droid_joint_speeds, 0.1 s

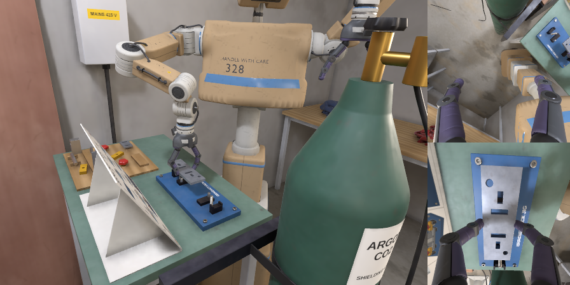R joints 81 26 -109 111 -71 -16 38, 301 -199 91, -1 0 -100, -71 70 0, 51, tips 0 -34 146, 0 34 146. L joints -17 146 48 120 -69 52 -107, 295 285 455, 0 0 -100, 0 -100 0, 126, tips 0 75 146, 0 -74 147. Torso joints 665. Base. Camera 1123 41 560, -91 -15 -39, -18 98 4

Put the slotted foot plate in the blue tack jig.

[-0.09, -0.45, 0.02, -0.65, 0.07, 0.12, -0.17, 0.71, 0.000, 0.000, 0.000, 0.000, 0.000, 0.000, 0.03, 0.02, 0.00, -0.03, -0.02, 0.04, -0.02, 0.00, 0.000, 0.000, 0.000, 0.000, 0.000, 0.000, -0.011, 0.000, 0.000, 0.00]
